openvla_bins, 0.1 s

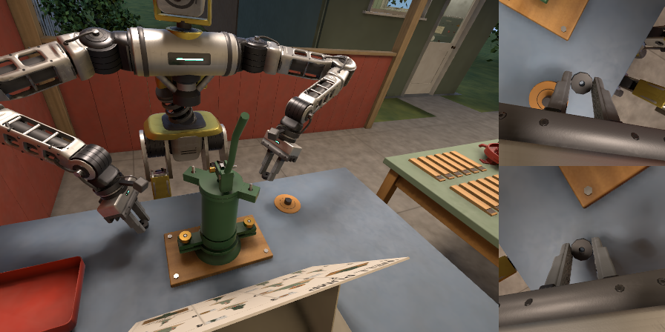R -285 151 650, 27 77 58, 4 59 -81, 28. L 54 24 751, -40 86 33, -61 -52 60, 29. Base. Camera 570, 11 -80 -58

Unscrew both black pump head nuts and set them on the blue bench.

127 131 130 128 128 128 0 127 132 147 126 142 138 0 128 128 128
